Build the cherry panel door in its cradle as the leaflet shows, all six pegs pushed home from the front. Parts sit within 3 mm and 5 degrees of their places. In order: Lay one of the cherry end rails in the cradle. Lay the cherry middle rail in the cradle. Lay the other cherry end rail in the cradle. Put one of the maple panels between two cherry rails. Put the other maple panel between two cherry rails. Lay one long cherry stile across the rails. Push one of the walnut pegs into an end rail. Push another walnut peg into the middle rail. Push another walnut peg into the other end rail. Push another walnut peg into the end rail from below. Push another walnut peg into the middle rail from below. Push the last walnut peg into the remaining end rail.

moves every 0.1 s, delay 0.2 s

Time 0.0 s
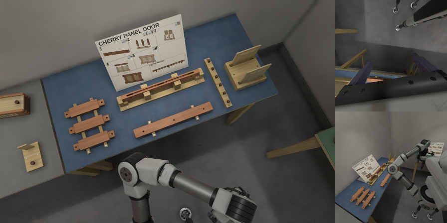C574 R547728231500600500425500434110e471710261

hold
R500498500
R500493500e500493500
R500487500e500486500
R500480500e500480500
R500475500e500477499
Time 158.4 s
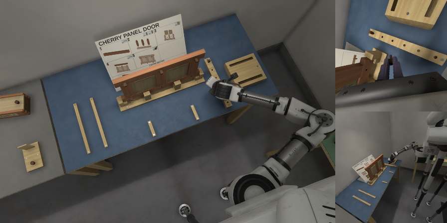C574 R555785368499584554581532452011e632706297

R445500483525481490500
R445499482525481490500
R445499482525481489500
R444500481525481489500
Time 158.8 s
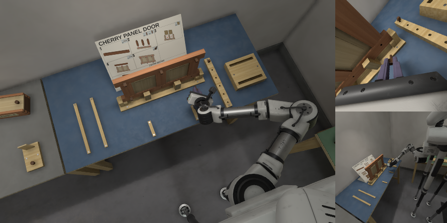C574 R533786361492562578595529487011e622713308

R444500481524481489500
R445500482524482490500
R452502492520485492500
R461504506514489494500
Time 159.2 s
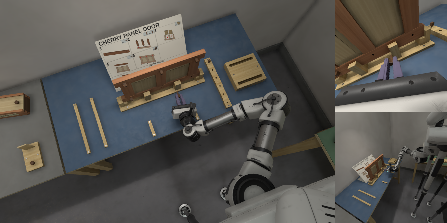C574 R510785354476535591597512521011e603721320

R475505515507494496500
R486504517
R495502512
hold
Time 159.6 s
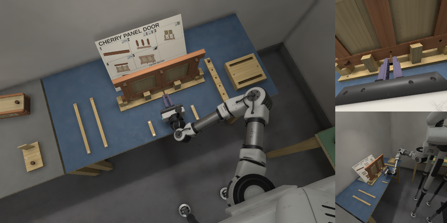C574 R496787357466521592594499535011e587725326

hold
hold
R500500500
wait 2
R500500501
R500501502
R499501504
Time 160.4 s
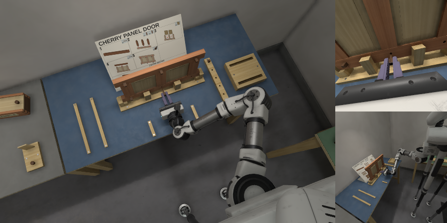C574 R495787358466521592594500535011e587725326

R499501504
R498500504
R498500505
R498500505
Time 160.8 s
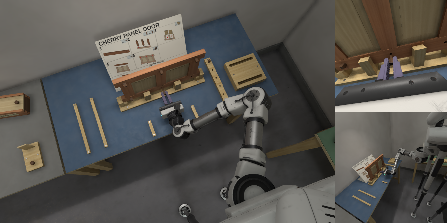C574 R495788360466521592594500535011e586725326

R498500506
R498500506
R498500507
R498500505e497497501
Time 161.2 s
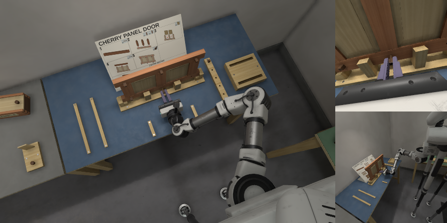C574 R494788362466521592594500535011e586724326

R498500505e496497501
R498500506
R498500506501500500500
R498500505
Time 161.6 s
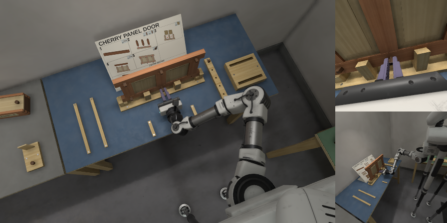C574 R493788364466521592594500535011e585723327

R498500505
R498500505
hold
hold
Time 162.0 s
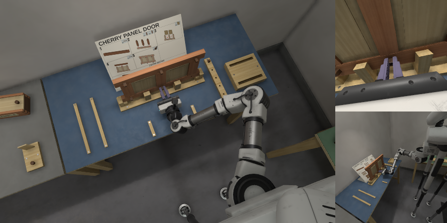C574 R493788366466520592594499535011e584723327

R500501500
hold
hold
hold
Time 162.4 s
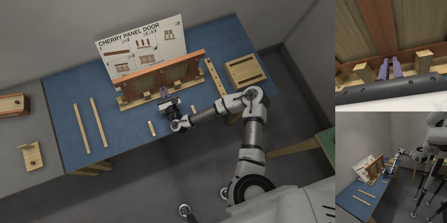C574 R493788366466520592594499535011e584724327

R500500501499500500515
hold
hold
hold
hold
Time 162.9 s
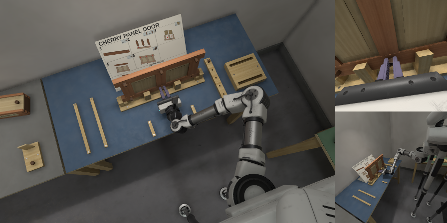C574 R493788366466521592594500535024e585723327

hold
R503500491
R509500482500501500504
R523499477495504502500
R537499480489508505500
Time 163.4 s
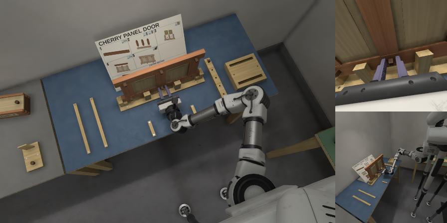C574 R493788365466521592594500535026e585724327

R551498494482514509500
R559498509477518511500
R562498517474521512500
R562498517473521512500e552474471
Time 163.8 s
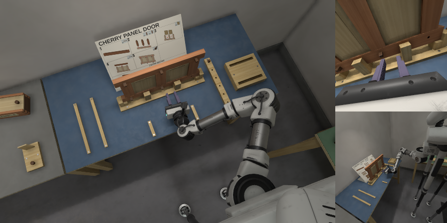C574 R507787358474532591597510524030e597723323

R561498515473520512500e547471468
R562497515474520512500e542473466
R561497514473520512500
R559498515473521511500
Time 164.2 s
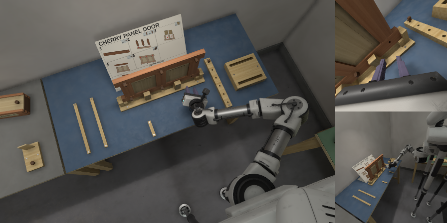C574 R535787365493565576594530483030e623711307

R554499518472521512500
R547500523472521512500
R532501533473521513500
R515505542473520513500
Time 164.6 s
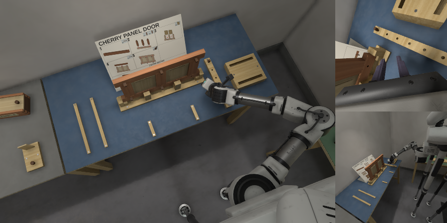C574 R556786371499586552580532449030e630704299

R498508547475518511500
R489510548478516509500
R485509545482514508500
R487508540485512507500
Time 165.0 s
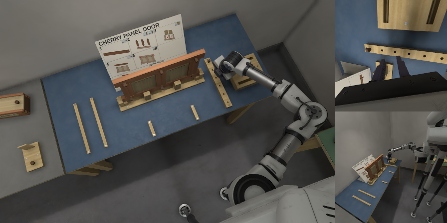C574 R564787390491599515554517418030e617712312

R489507535488510505500
R491506528490509504500
R493505519493506503500
R497502510497503501500
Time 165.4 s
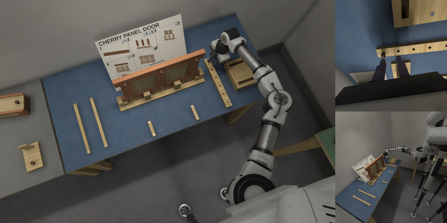C574 R559790406482598496539503408030e594721324

hold
hold
hold
hold
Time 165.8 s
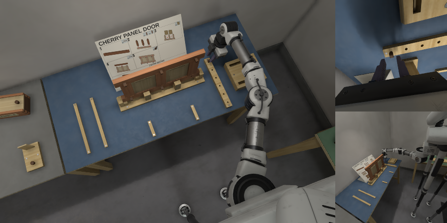C574 R557791409480598492535500406030e587722326

R500500500
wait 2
R500508499500501499500
R501515499e500503498
R501519499
